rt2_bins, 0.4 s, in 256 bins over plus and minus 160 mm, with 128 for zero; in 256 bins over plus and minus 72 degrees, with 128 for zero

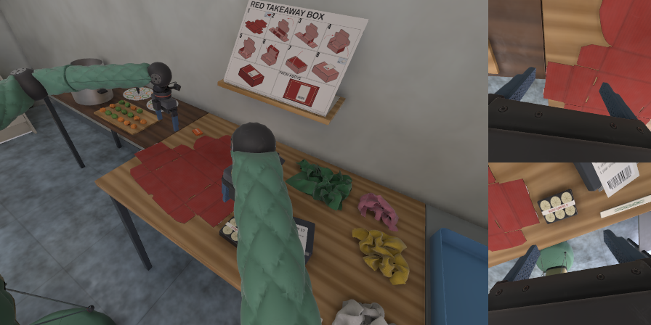R 676 -375 1009, 0 0 -100, 0 -100 0, 110. L 839 203 932, 0 0 -100, -1 -100 0, 110. Base. Camera 394 -572 1475, 60 45 -66, 66 -75 8

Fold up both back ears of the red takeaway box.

0 178 176 84 127 128 128 128 134 128 95 127 128 129 93 128 128 128
